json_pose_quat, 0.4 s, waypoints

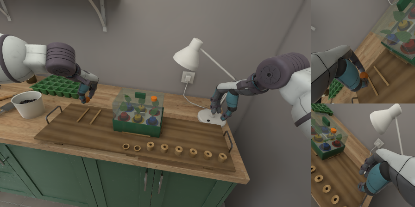R 672 -413 1144, -1 0 -100, 94 34 -1, 25, tips 21 35 153, 34 81 155, 9 81 155. L 724 175 1088, 4 26 -96, -99 16 0, 10, tips 22 -37 153, 23 -80 154, 9 -55 79. Base. Camera 171 -193 1488, 82 6 -56, 13 -99 8
{"right": {"position": [0.672, -0.413, 1.144], "rotation": [0.002, -0.573, -0.819, 0.003], "gripper": 0.025, "thumb": [0.021, 0.035, 0.153], "index": [0.034, 0.081, 0.155], "middle": [0.009, 0.081, 0.155]}, "left": {"position": [0.724, 0.175, 1.088], "rotation": [0.101, -0.641, 0.756, 0.089], "gripper": 0.010, "thumb": [0.022, -0.037, 0.153], "index": [0.023, -0.080, 0.154], "middle": [0.009, -0.055, 0.079]}, "base": [0.000, 0.000, 0.000]}

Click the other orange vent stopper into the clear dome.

{"right": {"rotation": [0.002, -0.573, -0.819, 0.002]}, "left": {"position": [0.744, 0.041, 1.151], "rotation": [0.107, -0.584, 0.801, 0.078], "gripper": 0.000, "thumb": [0.022, -0.043, 0.152], "index": [0.024, -0.074, 0.153]}}
